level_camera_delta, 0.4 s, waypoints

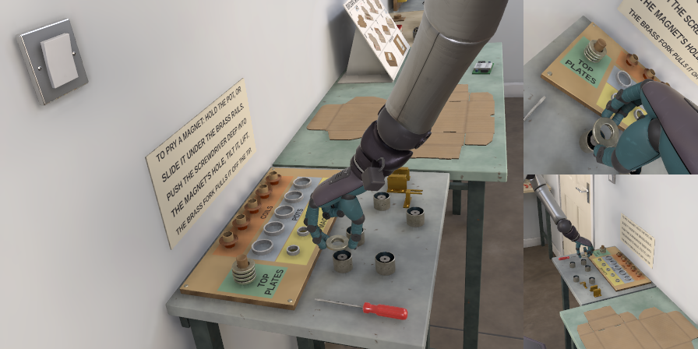R 52 508 736, 0 100 1, -93 0 36, 34, tips 15 21 125, 24 70 126, 6 69 125, -10 40 61, -21 40 55. Base. Camera 554, -7 44 89, 99 15 0

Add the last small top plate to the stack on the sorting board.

R413478494500500500485t501508499i499495499m500497499r500501498l500501499 B500500500
